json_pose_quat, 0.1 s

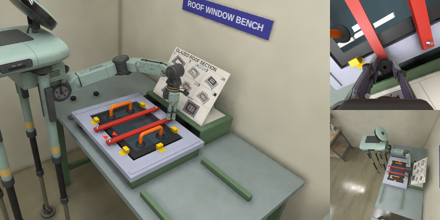R 601 -451 135, 0 0 -100, 56 83 0, 34. Base. Camera -386 -1246 953, 65 55 -53, 68 -73 8
{"arm": {"position": [0.601, -0.451, 0.135], "rotation": [0.001, -0.295, -0.955, 0.000], "gripper": 0.034}, "base": [0.000, 0.000, 0.000]}

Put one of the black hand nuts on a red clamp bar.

{"arm": {"position": [0.601, -0.450, 0.134], "rotation": [-0.003, -0.510, -0.860, 0.001], "gripper": 0.028}}
